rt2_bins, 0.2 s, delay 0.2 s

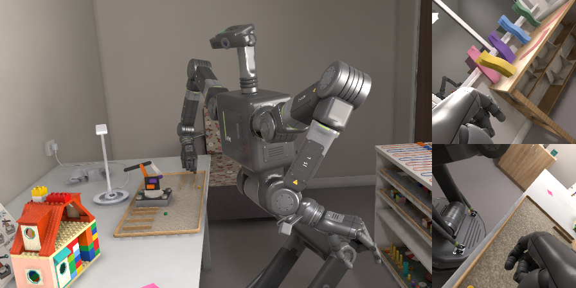R 76 -486 84, 0 4 -100, 25 97 4, 15, tips 17 25 106, 17 67 107, 6 43 74, -9 40 66, -21 39 60. L 46 622 170, -37 25 -89, 52 -74 -42, 35, tips 15 -12 124, 15 -81 125, 7 -44 74, -10 -41 66, -22 -39 60. Base. Camera 665 1323 696, -35 -90 -24, -92 38 -7

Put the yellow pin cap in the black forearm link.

0 127 128 118 126 128 130 217 128 128 128 128 128 128 128 128 128 128 128 128 128 128 128 128 128 128 128 128 128 161 128 128 128 128 128 128 128 128 128 128 128 128 128 128 128 128 128 128
